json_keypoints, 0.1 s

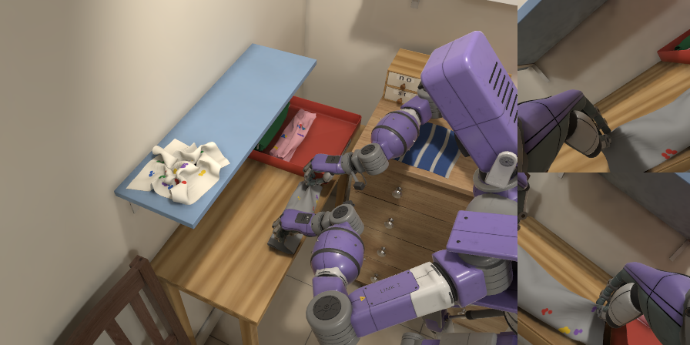R 559 -87 56, 34 4 -94, 93 10 34, 0, tips 17 46 122, 22 59 126, 4 56 124, -13 53 122. L 545 124 63, 34 4 -94, -93 -10 -34, 0, tips 16 -44 122, 20 -58 125, 4 -55 123, -12 -53 122. Base. Camera 192 827 1168, 35 -58 -73, -87 -48 -4
{"right": {"points": [518.2, -91.9, 169.1, 549.8, -87.9, 53.0, 568.5, -85.8, 59.9], "thumb": [16.9, 45.7, 121.6], "index": [21.8, 58.7, 125.5], "middle": [4.3, 55.6, 124.4], "ring": [-12.5, 52.7, 122.0]}, "left": {"points": [504.0, 119.5, 176.1, 535.4, 123.0, 59.9, 554.1, 125.0, 66.7], "thumb": [16.3, -43.6, 121.7], "index": [20.5, -57.5, 125.0], "middle": [3.8, -54.5, 123.3], "ring": [-12.3, -52.6, 121.7]}, "base": [0.0, 0.0, 0.000]}

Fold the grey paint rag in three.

{"right": {"points": [533.5, -90.9, 165.6, 560.0, -86.9, 48.2, 579.0, -84.8, 54.2], "thumb": [17.9, 59.5, 115.5], "index": [20.4, 45.7, 120.2], "middle": [3.8, 51.8, 122.3], "ring": [-12.6, 53.5, 122.0]}, "left": {"points": [517.4, 121.3, 170.3, 544.8, 123.8, 53.0, 563.7, 125.9, 59.2], "thumb": [17.8, -57.1, 115.5], "index": [19.9, -44.3, 119.9], "middle": [4.0, -51.8, 122.0], "ring": [-12.3, -53.4, 121.7]}}
